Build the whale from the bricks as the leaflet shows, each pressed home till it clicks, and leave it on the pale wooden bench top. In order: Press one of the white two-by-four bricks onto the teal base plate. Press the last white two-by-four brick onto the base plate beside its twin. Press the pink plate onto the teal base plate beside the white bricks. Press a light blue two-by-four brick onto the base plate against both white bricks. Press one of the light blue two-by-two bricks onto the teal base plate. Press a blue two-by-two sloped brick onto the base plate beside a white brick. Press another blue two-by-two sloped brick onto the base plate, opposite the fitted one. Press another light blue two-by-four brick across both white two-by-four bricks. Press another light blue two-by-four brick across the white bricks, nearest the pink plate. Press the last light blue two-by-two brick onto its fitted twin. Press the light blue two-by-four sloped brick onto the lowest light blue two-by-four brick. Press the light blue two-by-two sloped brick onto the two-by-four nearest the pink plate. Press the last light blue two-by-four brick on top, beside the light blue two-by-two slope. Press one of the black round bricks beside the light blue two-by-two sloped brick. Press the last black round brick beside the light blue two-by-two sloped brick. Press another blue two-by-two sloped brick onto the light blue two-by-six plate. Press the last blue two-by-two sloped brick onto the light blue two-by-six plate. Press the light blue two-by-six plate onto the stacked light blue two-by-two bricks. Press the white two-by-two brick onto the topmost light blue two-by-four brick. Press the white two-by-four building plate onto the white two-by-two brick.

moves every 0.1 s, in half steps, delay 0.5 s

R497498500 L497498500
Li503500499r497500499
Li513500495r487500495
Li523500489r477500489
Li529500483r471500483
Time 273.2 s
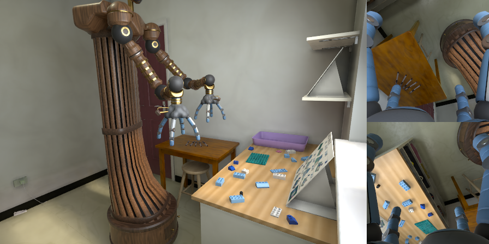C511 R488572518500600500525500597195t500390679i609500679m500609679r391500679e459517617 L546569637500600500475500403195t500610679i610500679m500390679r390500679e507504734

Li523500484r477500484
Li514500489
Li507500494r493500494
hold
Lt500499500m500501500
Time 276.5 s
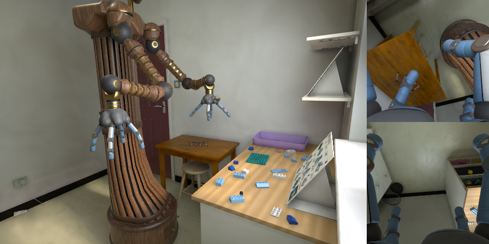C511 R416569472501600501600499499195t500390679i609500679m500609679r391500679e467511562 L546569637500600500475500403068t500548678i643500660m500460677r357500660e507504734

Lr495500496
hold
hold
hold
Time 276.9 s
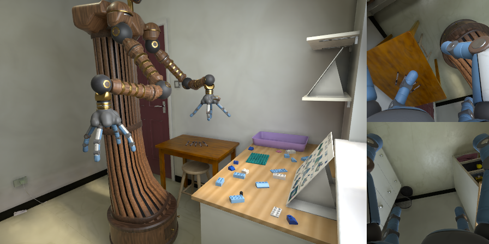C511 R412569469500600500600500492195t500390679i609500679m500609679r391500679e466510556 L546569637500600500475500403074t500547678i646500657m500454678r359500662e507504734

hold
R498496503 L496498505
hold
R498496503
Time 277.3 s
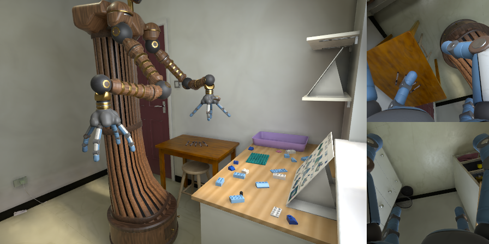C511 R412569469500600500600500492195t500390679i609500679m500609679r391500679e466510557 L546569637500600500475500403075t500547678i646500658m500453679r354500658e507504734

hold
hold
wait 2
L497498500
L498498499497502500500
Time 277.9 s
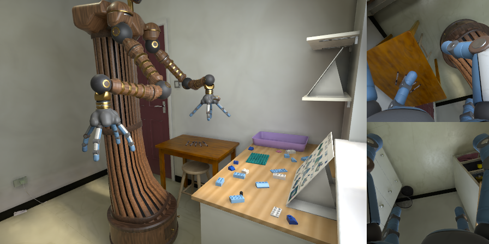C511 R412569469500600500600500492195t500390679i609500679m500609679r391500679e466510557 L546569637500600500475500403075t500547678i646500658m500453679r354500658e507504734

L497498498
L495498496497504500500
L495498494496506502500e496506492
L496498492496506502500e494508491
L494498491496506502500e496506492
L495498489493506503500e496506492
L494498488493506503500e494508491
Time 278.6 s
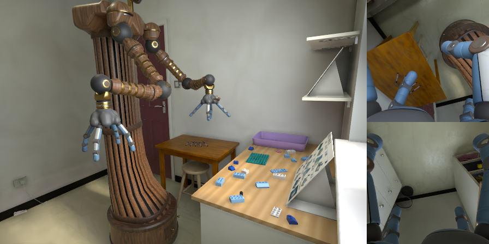C511 R412569469500600500600500492195t500390679i609500679m500609679r391500679e466510557 L546568636499600498473498404075t500547678i646500658m500453679r354500658e507504734

L494498488493508503500e494508491
L492498487492510504500e493508490
L492496484490510503500e491510489
L491496481490510503500e491510489
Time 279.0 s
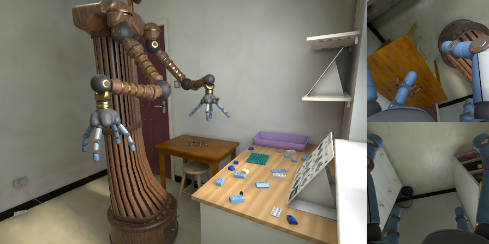C511 R412569469500600500600500492195t500390679i609500679m500609679r391500679e466510557 L545568633497600495469494405075t500547678i646500658m500453679r354500658e505506732

L491496481490512503500e492510487
L492496480488512503500e489512487
L491496479488512503500e487514488
L491496479488514503500e486514485
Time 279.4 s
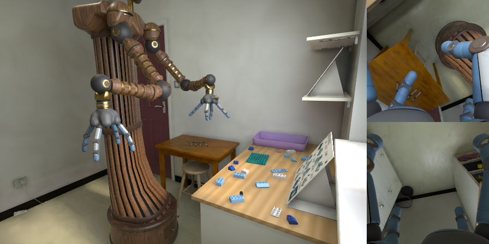C511 R412569469500600500600500492195t500390679i609500679m500609679r391500679e466510557 L543568628494599488461487409075t500547678i646500658m500453679r354500658e503508731

L491494479486514502500e485514487
L489494477484514501500e482514487
L489494477484514501500e483514486
L490494476483516503500e483514483
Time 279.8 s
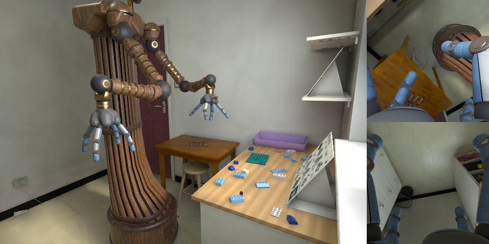C511 R412569469500600500600500492195t500390679i609500679m500609679r391500679e466510557 L542567624490598482455479413075t500547678i646500658m500453679r354500658e500511728

L492494477482516502500e482516484
L492494477483516500500e479516485
L489494477481516499500e477516484
L488494476480516500500e477516484
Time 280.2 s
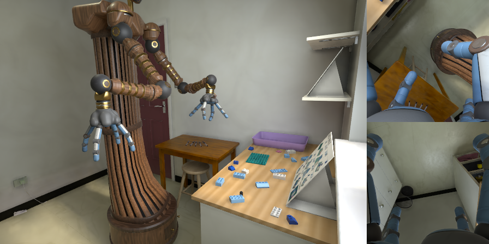C511 R412569469500600500600500492195t500390679i609500679m500609679r391500679e466510557 L540566618486595473446469422075t500547678i646500658m500453679r354500658e496515725

L491494479478514499500e477516484
L491494479477514498500e476516482
L492492480478514496500e474516481
L491494479476516495500e472516480
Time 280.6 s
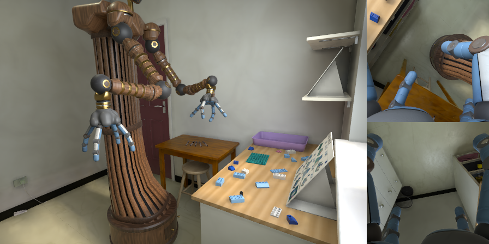C511 R412569469500600500600500492195t500390679i609500679m500609679r391500679e466510557 L538565612481591462436459434075t500547678i646500658m500453679r354500658e491518722

L490496480476516495500e471516482
L493496483476514492500e471516482
L493496483476512492500e468514482
L492496484476512492500e467514481
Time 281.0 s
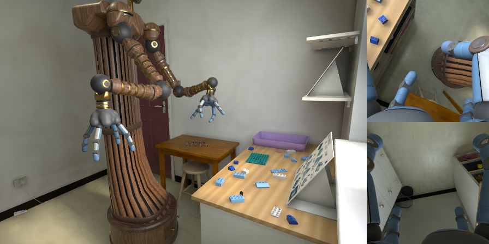C511 R412569469500600500600500492195t500390679i609500679m500609679r391500679e466510557 L536563606476584451429450450075t500547678i646500658m500453679r354500658e485522718

L492498487474512491500e466514483
L493500490473510490500e464514484
L494500491474508489500e463514483
L495502494475508487500e461512482
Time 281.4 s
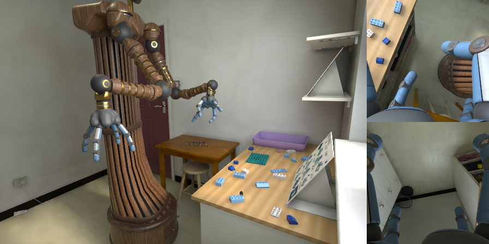C511 R412569469500600500600500492195t500390679i609500679m500609679r391500679e466510557 L534562601474575439422446468075t500547678i646500658m500453679r354500658e477526714

L494504495474506484500e460512484
L493508500474506484500e459512485
L492510501474504484500e458510482
L493512503476502482500e457508484
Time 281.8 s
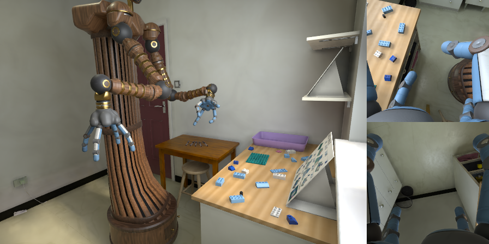C511 R412569469500600500600500492195t500390679i609500679m500609679r391500679e466510557 L533562597473563427416448485075t500547678i646500658m500453679r354500658e468529711

L491516506480502480500e457508484
L489520509481500479500
L485524511483500476500
L481532513489502475500
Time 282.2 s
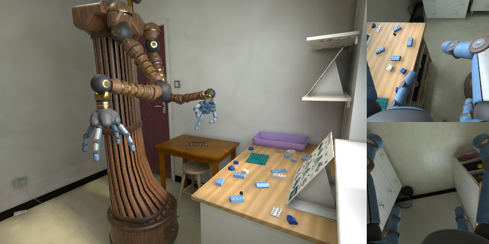C511 R412569469500600500600500492195t500390679i609500679m500609679r391500679e466510557 L532564596477549416409458500075t500547678i646500658m500453679r354500658e458532707

L478536514498504476500
L478532514504506481500
L481526509511506485500e490500503
L484522506514508488500
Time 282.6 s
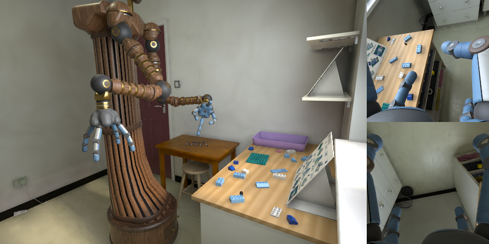C511 R412569469500600500600500492195t500390679i609500679m500609679r391500679e466510557 L530568597483541410404473506075t500547678i646500658m500453679r354500658e447534703

L485522504518510486500
L487520505519510487500
R498498503 L489514505519508491500
L493510503517506490500
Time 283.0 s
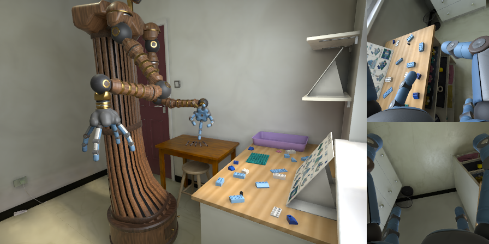C511 R412569469500600500600500492195t500390679i609500679m500609679r391500679e466510557 L526575599486543411401487509075t500547678i646500658m500453679r354500658e440534701

L493508503517506490500
L495508504517506490500
L496506505515506489500
L498506506515506489500
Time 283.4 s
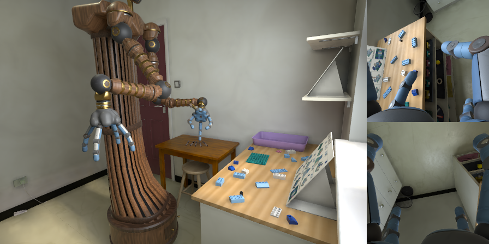C511 R412569469500600500600500492195t500390679i609500679m500609679r391500679e466510557 L524580600485557419401495515075t500547678i646500658m500453679r354500658e440534702

L499504504517506490500
L500500503515504489500
L502500504515504489500
L502500504517504487500
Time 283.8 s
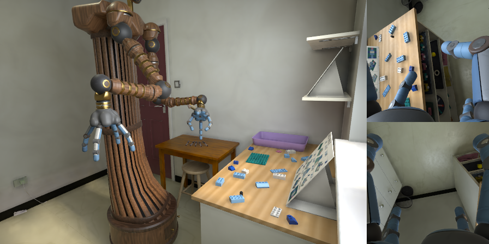C511 R412569469500600500600500492195t500390679i609500679m500609679r391500679e466510557 L523582600486567427402501519075t500547678i646500658m500453679r354500658e441534702

L504496505515504486500
L505494504514504488500
L505494504514502488500
L505492504514502488500
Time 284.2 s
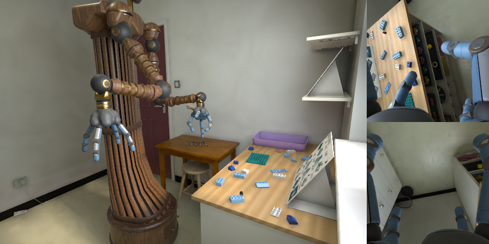C511 R412569469500600500600500492195t500390679i609500679m500609679r391500679e466510557 L524583601490576436403506523075t500547678i646500658m500453679r354500658e442534701

L505490504514502488500
L505488504514502488500
L506488502512500487500e503500490
L508486503512500487500e502500487
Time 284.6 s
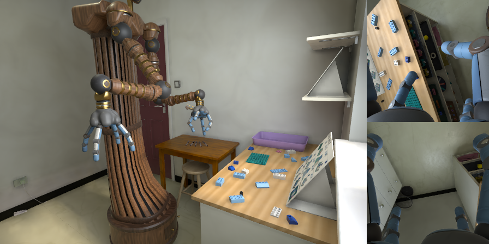C511 R412569469500600500600500492195t500390679i609500679m500609679r391500679e466510557 L525583602496584445404513527075t500547678i646500658m500453679r354500658e443534701

L509482501516500482500e501498486
L512474504518500478500e502498484
L513470502521500474500e501498481
L513464502523500472500
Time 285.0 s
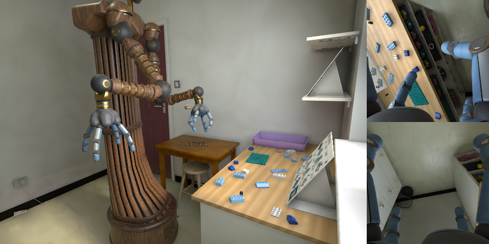C511 R412569469500600500600500492195t500390679i609500679m500609679r391500679e466510557 L527581602503588453406518529075t500547678i646500658m500453679r354500658e444534700

L514458501524498470500
L513456499524498470500
L513454499523496472500
L510458500518496476500
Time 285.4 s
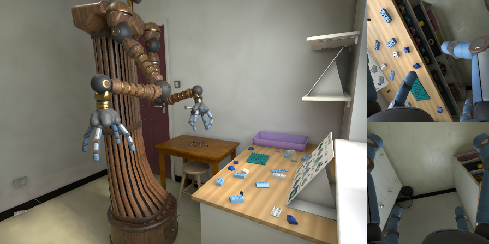C511 R412569469500600500600500492195t500390679i609500679m500609679r391500679e466510557 L528580603507590457407522530075t500547678i646500658m500453679r354500658e444534699

L506468502510496483500e496500482
L511470505508494486500
L517458507509492484500
L527448510510486483500
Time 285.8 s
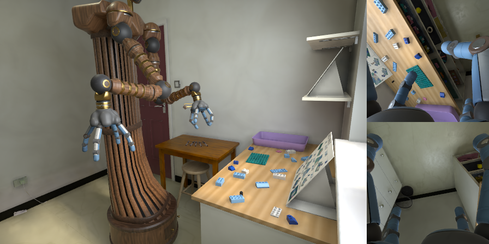C511 R412569469500600500600500492195t500390679i609500679m500609679r391500679e466510557 L532572603525592470412534533075t500547678i646500658m500453679r354500658e444534697

L538446515506480485500e502494460
L555440527502472487500e500490448
L564434538501462488500e502488435
L564438548500458493500e504484429
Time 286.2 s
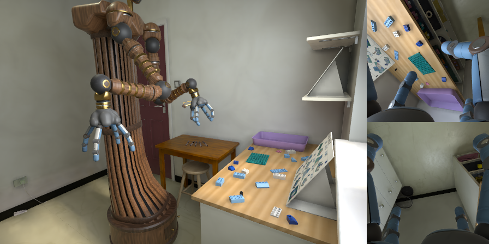C511 R412569469500600500600500492195t500390679i609500679m500609679r391500679e466510557 L535566604534591476414540532075t500547678i646500658m500453679r354500658e443534694

L560448558500456497500e504482429
L551456563497456500500e501480430
L539468565495456504500e499478430
L527476566496456505500e497476432
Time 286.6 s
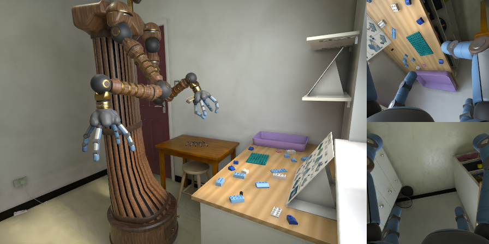C511 R412569469500600500600500492195t500390679i609500679m500609679r391500679e466510557 L547553609546588487413547515075t500547678i646500658m500453679r354500658e444532684

L514484567497456508500e496474433
L503492564499458509500e493472434
L493500561499460512500e492470435
L481508558499460514500e493470438
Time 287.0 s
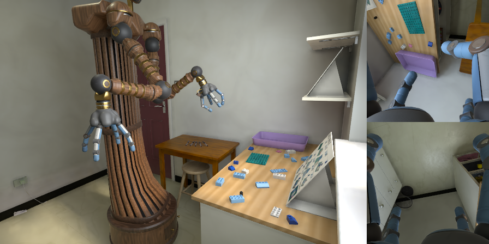C511 R412569469500600500600500492195t500390679i609500679m500609679r391500679e466510557 L558544622547588500413546485075t500547678i646500658m500453679r354500658e444528670

L473514555499462514500e492468440
L464518550500464517500e488466442
L455520546500464520500e489464443
L447524543502466521500e490466446
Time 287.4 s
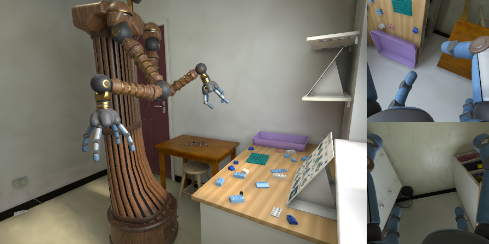C511 R412569469500600500600500492195t500390679i609500679m500609679r391500679e466510557 L559543636539592511419539457075t500547678i646500658m500453679r354500658e442523657

L444526541502468521500e489466450
L442528537502472521500e491464451
L443530535502474521500e495464455
L447534536501480523500e503466458
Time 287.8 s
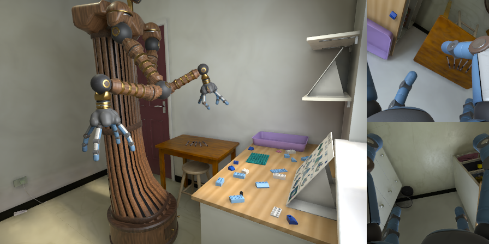C511 R412569469500600500600500492195t500390679i609500679m500609679r391500679e466510557 L551547647522596519429529435075t500547678i646500658m500453679r354500658e438516645

L455536539499486522500e511466461
L467538543496492519500e520468465
L481542550492498514500e531470471
L494544553490502510500e539474476
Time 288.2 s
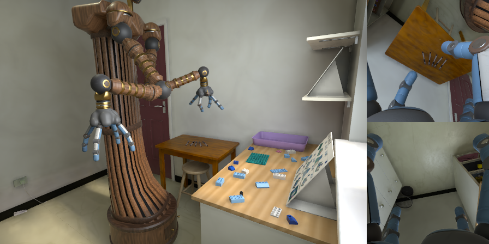C511 R412569469500600500600500492195t500390679i609500679m500609679r391500679e466510557 L537554656502597523441520421075t500547678i646500658m500453679r354500658e434509636

L504540550488506506500e542480483
L511534547489508502500e541484488
L512530545491510499500e537488492
L513528544492510497500e536490494
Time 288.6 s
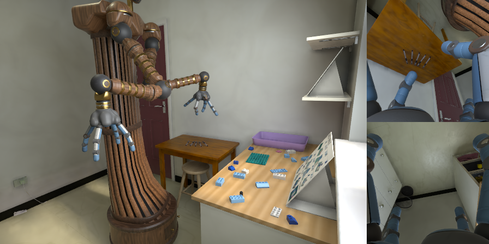C511 R412569469500600500600500492195t500390679i609500679m500609679r391500679e466510557 L529563665487597519444509417075t500547678i646500658m500453679r354500658e437503628

L512526541491508496500e537490497
L511526540492508494500e534490500
L511524540494508495500e532492501
L510522537494508495500e532492501
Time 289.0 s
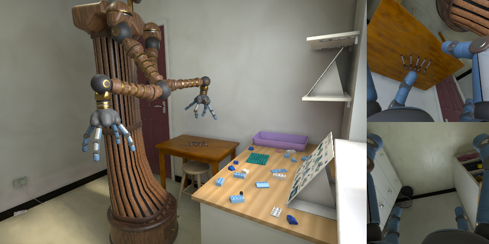C511 R412569469500600500600500492195t500390679i609500679m500609679r391500679e466510557 L532573676485598512439500421075t500547678i646500658m500453679r354500658e446499625

L509520536496506495500e530492499
L508520533496506495500e527492500
L505520533496506495500e528494503
L505516531496506495500e526494501
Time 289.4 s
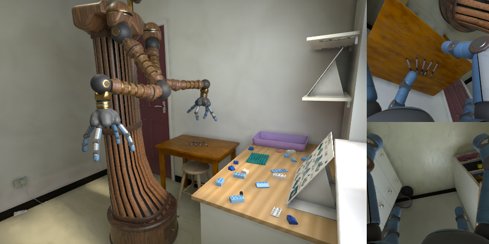C511 R412569469500600500600500492195t500390679i609500679m500609679r391500679e466510557 L534578683488599507434497425075t500547678i646500658m500453679r354500658e454497625

L503516527496506495500e523494502
L503516527496506495500e523492502
L501514526498504496500e522492504
L501512526498504496500e519494504
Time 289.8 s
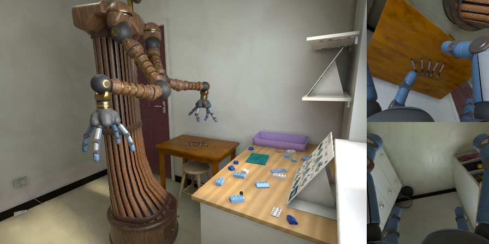C511 R412569469500600500600500492195t500390679i609500679m500609679r391500679e466510557 L537583690491600504430497428075t500547678i646500658m500453679r354500658e461496626

L501512523498504496500e518496503
L501512523500504497500e518496503
L500510520500502497500e516496502
L500508517500502497500e514494501
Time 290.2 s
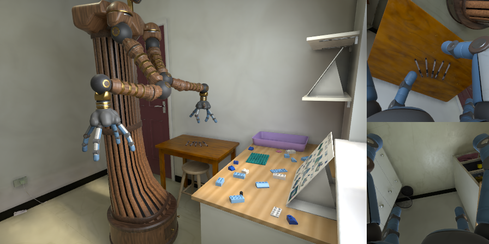C511 R412569469500600500600500492195t500390679i609500679m500609679r391500679e466510557 L538586695495600502427497431075t500547678i646500658m500453679r354500658e466494626

L498506516500502497500e513496502
L499506514500502497500e510496503
L498506513500502497500e510496503
L497504510500502497500e509496501
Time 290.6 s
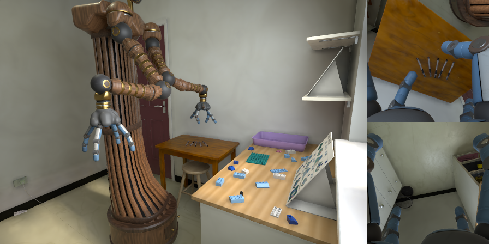C511 R412569469500600500600500492195t500390679i609500679m500609679r391500679e466510557 L538589700497600501425498433075t500547678i646500658m500453679r354500658e470493627

L499504509e507498500
L500502507e506500502
L500502507e506500502
Le504498501
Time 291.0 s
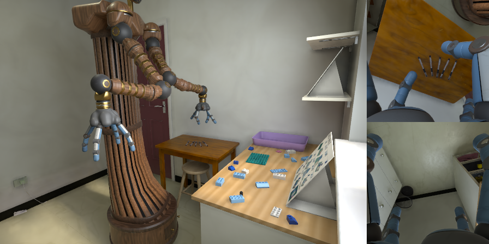C511 R412569469500600500600500492195t500390679i609500679m500609679r391500679e466510557 L538591702499600500424499435075t500547678i646500658m500453679r354500658e472493628

L498500503
hold
hold
hold
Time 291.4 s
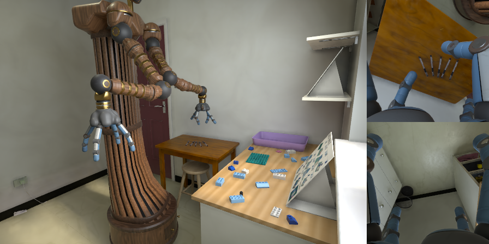C511 R412569469500600500600500492195t500390679i609500679m500609679r391500679e466510557 L539591703500600500424500435075t500547678i646500658m500453679r354500658e474492628

B501501497
B504502490
B508503482
B511504474
B514506466
B518507458
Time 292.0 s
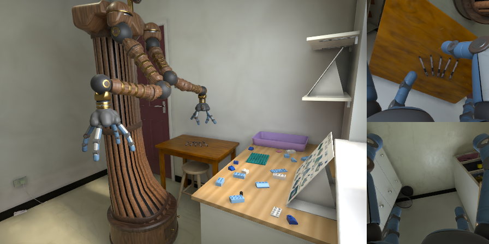C511 R412569469500600500600500492195t500390679i609500679m500609679r391500679e466510557 L539591703500600500424500435075t500547678i646500658m500453679r354500658e474492628

B521508451
B523509445
B525510439
B527511434
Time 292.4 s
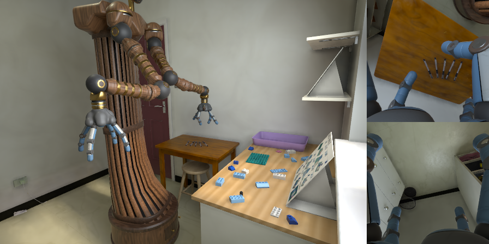C511 R404569469500600500599500486195t500390679i609500679m500609679r391500679e463510553 L546591695500600500420500440075t500547678i646500658m500453679r354500658e477492623

B529512429
B531512426
B533512423
B534512421
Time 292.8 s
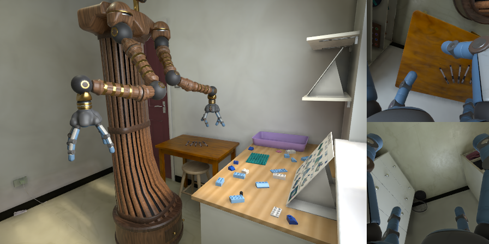C511 R383569473500600500595500468195t500390679i609500679m500609679r391500679e456510545 L563591669500600500410500456075t500547678i646500658m500453679r354500658e481492612

B534512419
B534513418
B534513419
B534512420
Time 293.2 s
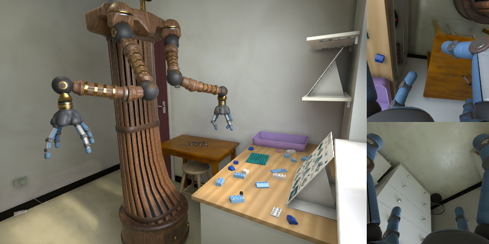C511 R360569481500600500587500450195t500390679i609500679m500609679r391500679e445510536 L575591638500600500403500474075t500547678i646500658m500453679r354500658e484492595

B533512423
B531512426
B529511429
B528510433
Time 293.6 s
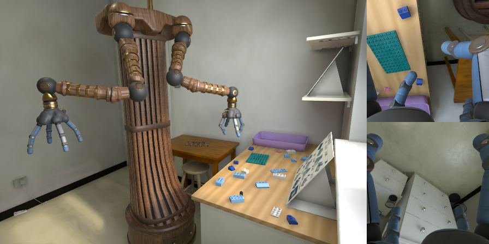C511 R335569497500600500572500430195t500390679i609500679m500609679r391500679e430510529 L582591596500600501400500499075t500547678i646500658m500453679r354500658e483492577

B526510439
B523510445
B520508451
B517507457
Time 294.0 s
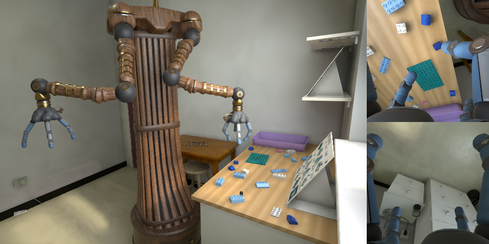C511 R315569517500600500553500415195t500390679i609500679m500609679r391500679e416510526 L579592556500600501403500522075t500547678i646500658m500453679r354500658e478492561

B514506465
B511505473
B508503481
B505502489
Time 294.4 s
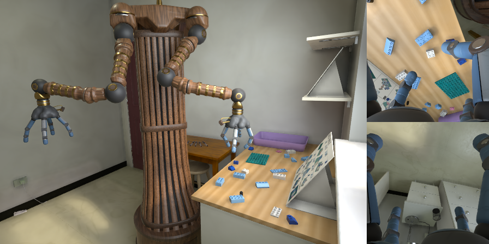C511 R303569536500600500537500407195t500390679i609500679m500609679r391500679e405510526 L570591526500600501408500540075t500547678i646500658m500453679r354500658e472492550

hold
hold
hold
hold
